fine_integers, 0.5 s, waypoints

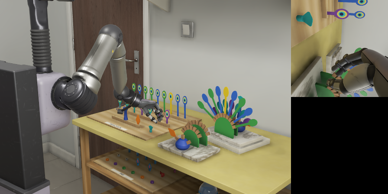R 505 -184 102, 0 -69 -73, 99 -11 11, 14, tips 13 26 105, 20 53 105, 5 53 105, -9 34 55. Base. Camera -810 -1106 660, 77 58 -27, 60 -80 -1
50522,-18372,10190,18942,16191,-6439,1427,1298,2588,10485,1994,5278,10537,524,5272,10495,-852,3370,5524,0,0,0

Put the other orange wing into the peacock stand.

57885,-1607,8942,22941,19343,-2429,1465,1295,2604,10491,1975,5298,10526,534,5318,10477,-851,3352,5496,2,6,-1
